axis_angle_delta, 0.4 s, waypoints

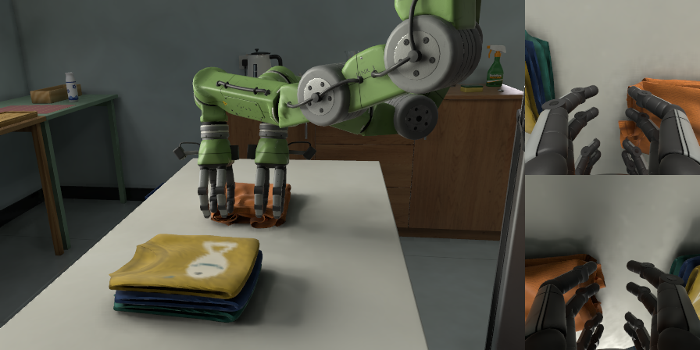R 380 86 50, -4 25 -97, -32 92 25, 42, tips 18 -30 147, 18 28 147, -18 29 147, -18 -28 147. L 484 123 49, -12 21 -97, 32 -92 -24, 41, tips 19 29 147, 18 -28 147, -18 -29 146, -18 29 147. Base. Camera -10 880 413, 43 -85 -31, -90 -44 -3

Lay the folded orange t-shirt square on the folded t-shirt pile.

right position: 0.5 -1.7 3.5; rotation: -0.66 0.69 -0.30 0.1; gripper: 4.4; thumb: 0.0 -0.1 0.0; index: 0.0 0.1 0.0; middle: 0.0 0.1 0.0; ring: 0.0 -0.1 0.0
left position: 0.5 -1.7 3.6; rotation: 0.69 0.72 -0.08 0.5; gripper: 4.4; thumb: 0.0 0.1 0.0; index: 0.0 -0.1 0.0; middle: 0.0 -0.1 0.0; ring: 0.0 0.1 0.0
base: 0.0 0.0 0.0
